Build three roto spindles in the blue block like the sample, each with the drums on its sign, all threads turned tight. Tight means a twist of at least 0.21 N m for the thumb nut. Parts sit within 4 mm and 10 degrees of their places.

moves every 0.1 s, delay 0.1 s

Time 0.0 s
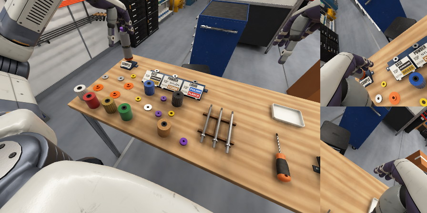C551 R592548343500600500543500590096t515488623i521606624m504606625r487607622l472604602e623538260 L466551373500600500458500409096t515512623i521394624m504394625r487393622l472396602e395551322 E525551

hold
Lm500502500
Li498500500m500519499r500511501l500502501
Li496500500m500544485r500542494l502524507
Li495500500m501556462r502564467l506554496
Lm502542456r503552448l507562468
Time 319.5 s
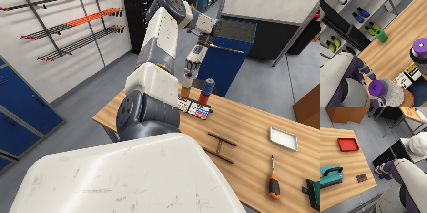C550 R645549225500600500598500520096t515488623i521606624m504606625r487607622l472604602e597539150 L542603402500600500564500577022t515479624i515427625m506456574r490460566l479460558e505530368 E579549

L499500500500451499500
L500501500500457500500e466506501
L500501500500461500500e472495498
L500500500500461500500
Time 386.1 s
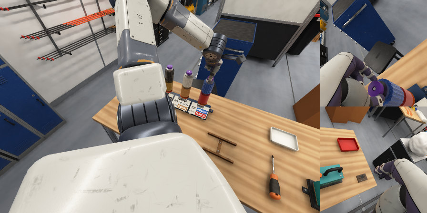C550 R645549225500600500598500520096t515488623i521606624m504606625r487607622l472604602e597539150 L569603387500600500445500416015t515474624i516434626m507455563r490457556l478459551e482514361 E579549

L498501500m500501503l501501503
Lm500500503r500501503
hold
hold
L499500501500495500500t499497499i500504499
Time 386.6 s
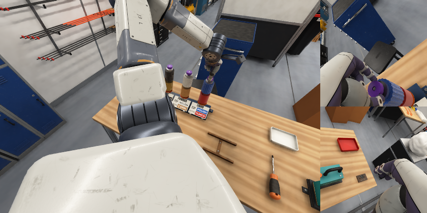C550 R645549225500600500598500520096t515488623i521606624m504606625r487607622l472604602e597539150 L568603387500600500445500416015t515474624i515433626m507456567r490458560l479460554e482514361 E579549

L499500501500488500500t500499500i500501500
L500501500500474500500t500501500i500499500m500500499
L500501500500460500500t500503500i500496500e527511509
L500501500500451500500t500505500i500495500e540506506
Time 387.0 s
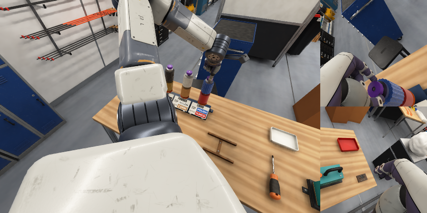C550 R645549225500600500598500520096t515488623i521606624m504606625r487607622l472604602e597539150 L568603387500600500463500407016t515475624i515433626m507456567r490458560l479460554e485516363 E579549

L501500500500447500500r500500499
L501500500500445501500t500502500i500497500m500501503r500500502l500500502
L501500500499445501500m500501505l500501504
L501500499500445500500m500500506r500499503
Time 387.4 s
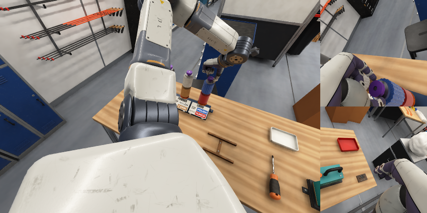C550 R645549225500600500598500520096t515488623i521606624m504606625r487607622l472604602e597539150 L568603387500600500537500407023t515479624i515428626m507456567r490458560l479460555e503517364 E579549

L500500500500445500500r500500502
L500500500500445500500m499500503r500500502l500500502
L500500500500445500500
L500500500500445500500r500500502
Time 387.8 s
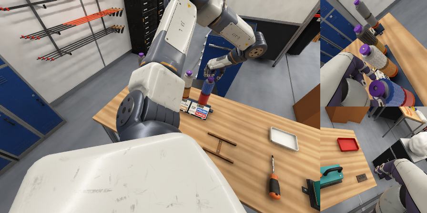C550 R645549225500600500598500520096t515488623i521606624m504606625r487607622l472604602e597539150 L568603387500600500589500454023t515479624i515427626m507456573r490458563l478461558e521518361 E579549

L500500500500445500500r500501501
L499500501500445499500i499501500r500501501l501500500e509511501
L499500501500445499500r500501501
L500499500500445499500
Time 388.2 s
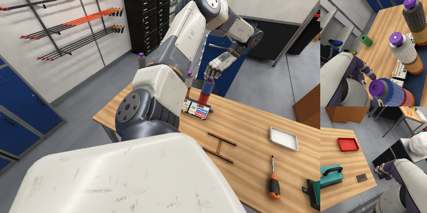C550 R645549225500600500598500520096t515488623i521606624m504606625r487607622l472604602e597539150 L568603387500600501591500543023t515479624i515427626m506457574r490459565l478461559e528524360 E579549

L499500500499445500500
L500500500499445499500
L500500500500445499500
L499500500500446500500
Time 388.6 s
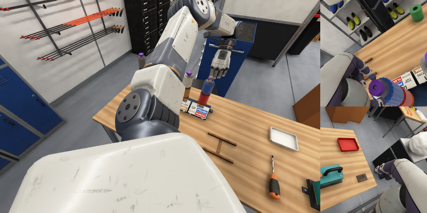C550 R645549225500600500598500520096t515488623i521606624m504606625r487607622l472604602e597539150 L568603387500600500531500595023t515479624i515427626m506457574r490460566l479461559e520528364 E579549

L499500500500448500500
L499500499500452499500
L500500499500456499500
L501500499500456500500
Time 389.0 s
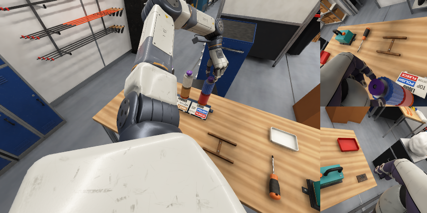C550 R645549225500600500598500520096t515488623i521606624m504606625r487607622l472604602e597539150 L568603387500600500457500590022t515479624i515427626m506457574r490460566l479461559e500527368 E579549

L501499499500454500500
L501499499500450499500
L500499500500447500500
L499499501501445500500
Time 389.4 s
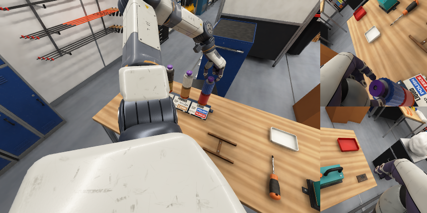C550 R645549225500600500598500520096t515488623i521606624m504606625r487607622l472604602e597539150 L569603387500600500409500542022t515479624i515427626m506457574r490460566l479461559e486518364 E579549

L499500501501445500500
L500500501501448500500
L501500501501452500500
L502500500501468500500
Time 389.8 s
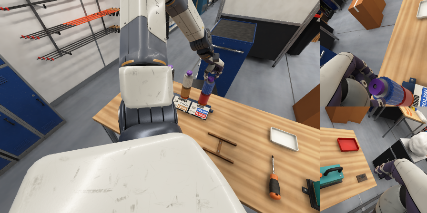C550 R646549225500600500598500520096t515488623i521606624m504606625r487607622l472604602e597539150 L568603387500600499406499465022t515479624i515427626m506457574r490460566l479461559e495497351 E579549

hold
hold
hold
L499501502500500500500
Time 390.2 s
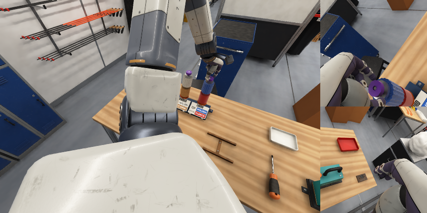C550 R645549225500600500598500520096t515488623i521606624m504606625r487607622l472604602e597539150 L568603387500600500420500440022t515479624i515427626m506457574r490460566l479461559e506491345 E579549

hold
L501500499500501500500t500495500i500507499
L501500499500503500500
L500501500500506500500t500495500i500506500
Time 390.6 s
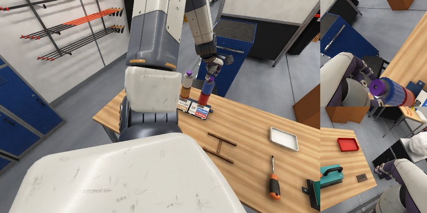C550 R645549225500600500598500520096t515488623i521606624m504606625r487607622l472604602e597539150 L568603387500600500420500440022t515479624i515427626m506457574r490460566l479461559e506491345 E579549

L500501501500511500500t500499500i500502500
L500500501500519500500t501487497i502513497m500500499r500500499l500500499
L500500500500532500500t502475492i504525491m500500497r500500497l500500497
L500500500500543500500t502474491i504526490
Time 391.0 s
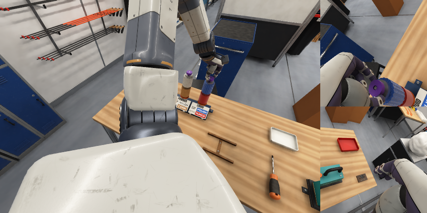C550 R645549225500600500598500520096t515488623i521606624m504606625r487607622l472604602e597539150 L569603387500600500411500454015t515475624i515433625m506457574r490460566l479461559e500495349 E579549

L500500500499551500500t502476492i504524491m500500497r500500497
L500500500499554500500t501479494i504521493m500500497r500500497l501499498
L501500500500555500500t500482495i503519494m500500497l501499498
L501500499500552500500t500485496i502516495m500500497r500500497l501499498
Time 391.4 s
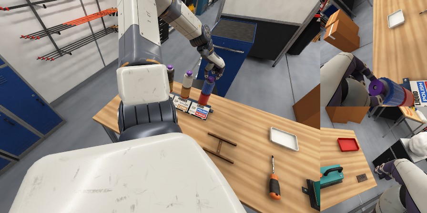C550 R646549225500600500598500520096t515488623i521606624m504606625r487607622l472604602e597539150 L569603387500600500403500524012t516473624i515434625m506457570r490460562l479460556e486513361 E579549

L500500500499546500500t500488497i501514496m500500497r500500497l500500498
L499500500499541500500t500490497i502511497m500500497l500500498
L499500500500539501500t500491498i502510498m500500497r500499497l500500498
L500500500500539501500t499492498i501510498l500499498
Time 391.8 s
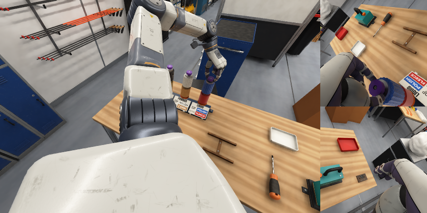C550 R645549225500600500598500520096t515488623i521606624m504606625r487607622l472604602e597539150 L568603387500600500440500580013t516473624i515434625m506457566r490460559l479460553e492529368 E579549

L501500499500540501500t500490498i502514497m500499498
L501500498500546500500i502514496r499499499
L501500499500552500500t499492498i502513497l500499499
L501500499500554501500t499493498i501510497m500499499r499498499
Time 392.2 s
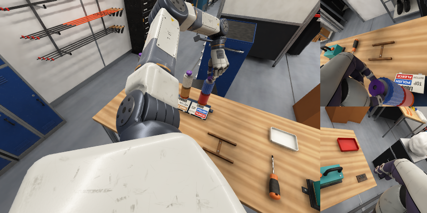C550 R645549225500600500598500520096t515488623i521606624m504606625r487607622l472604602e597539150 L568603388501600501497500600014t515473624i515433626m506456563r490459557l478459552e510530367 E579549

L501500499500555501500t499494499i501508498m500499500
L501500499500556501500t500494499r500499500l500500501
L500500499500556500500t500492499i502509498m500500501r500500501
L500500499500554500500t500491498i502510498l500501500
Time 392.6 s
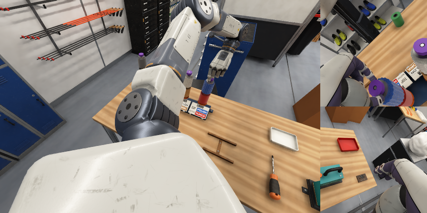C550 R645549225500600500598500520096t515488623i521606624m504606625r487607622l472604602e597539150 L568603387500600500570500571015t515474624i515433625m506455563r490457556l478458551e526528362 E579549

L500500500500555500500
L500500500500555500500t500493498i501509498r500500499
L500500500500555500500t500494499i501508498l501500500
L500500500500554500500t500495499i501507498m500500501r500500501l501500501e477486502
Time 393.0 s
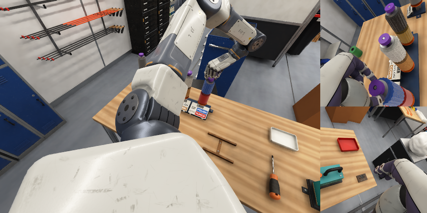C550 R645549225500600500598500520096t515488623i521606624m504606625r487607622l472604602e597539150 L568603387500600500600500499015t515474624i515433626m506455564r490457557l478459551e526520359 E579549

L500500500501555500500
L500500500501555500500t499494499m500500502l501500502
L500499500500555500500t499492498i501509498m500500501l501500501
L500500500500554500500t500489497i502512497m500500499r500500499l500500499
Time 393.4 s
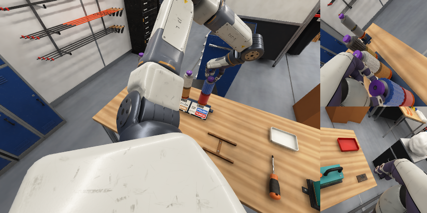C550 R645549225500600500598500520096t515488623i521606624m504606625r487607622l472604602e597539150 L568603387500600500568500427015t515474624i515433625m506455565r490457558l478459552e514515361 E579549

L500500500500555500500
L500499500501554500500
L500499500501553500500t500488497i501514496m500500499e452502499
L500500500500550500500t500487497r500499499l500499500
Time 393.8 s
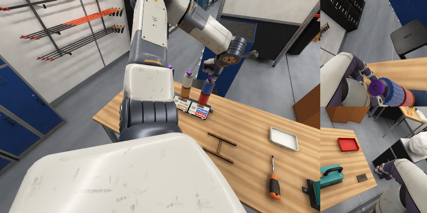C550 R645549225500600500598500520096t515488623i521606624m504606625r487607622l472604602e597539150 L568603387500600500495500400014t515474624i516434625m506455564r490457557l478459551e493517364 E579549

L500499500500543500500i502515496
L500499500500526499500i502514496
Lt500488497
L500499501500501500500t500489498i502513497
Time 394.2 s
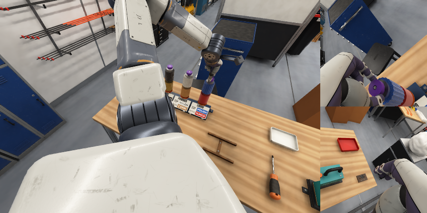C550 R645549225500600500598500520096t515488623i521606624m504606625r487607622l472604602e597539150 L569603387500600500441500419014t515473624i515434625m506455563r490457556l478458551e481514361 E579549

Lt500490498i502512497
hold
Lt500492498i501510498
Lt500493498i501508498
Lt500494499i501507499m500500501r500501501l501501501
L500499500t500496499i501506498m500500502r500501502
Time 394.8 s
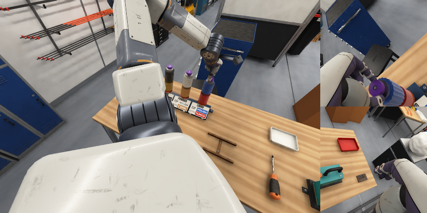C550 R645549225500600500598500520096t515488623i521606624m504606625r487607622l472604602e597539150 L568603387500600500438500421014t515474624i515434626m506455563r490457556l478458551e481514361 E579549

Lm500500503l501501502
Li501505499m500500503r500501502l501501502
Lt500493499i501507499m500500503r500501502
L500499500t501489497i502511497m500500501r500501501
L500499500500499500500t500492498i501509498
L500499500500494500500t500499500i500502500m500500499r500500499
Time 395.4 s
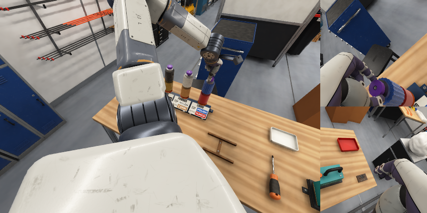C550 R645549225500600500598500520096t515488623i521606624m504606625r487607622l472604602e597539150 L568603387500600500438500421015t515474624i515433626m506456567r490458559l479460554e481514361 E579549

L500499500500486500500t500502500i500498500
L500500500500473500500t500504500i500496500e514507506
L500500499500462500500t500504500i500495500
L500500500500454500500e534511508
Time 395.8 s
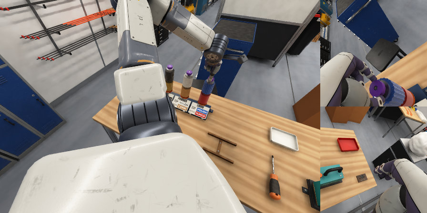C550 R645549225500600500598500520096t515488623i521606624m504606625r487607622l472604602e597539150 L569603387500600500457500410018t515476624i515432626m506456566r490458559l479460554e484516362 E579549

L500500501500449500500m500501504r500500502l500500502
L500501501500447501500m500500506r500500504l500500503
L501501499500448501500m500500506l500500503
L501500499500447500500m500500504r500500503l500500503
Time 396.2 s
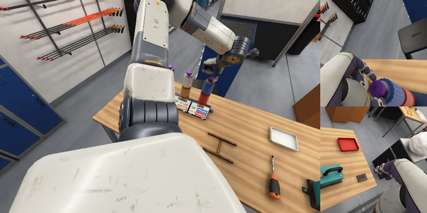C550 R645549225500600500598500520096t515488623i521606624m504606625r487607622l472604602e597539150 L568603388500600500527500404022t515479624i515428626m506457569r490458561l478460555e500518364 E579549

L500500499500448500500m500500502r500500502
L500500500500448500500m500500502r500500502
L500500501500448500500l500500501
L500500501500448500500r500501501
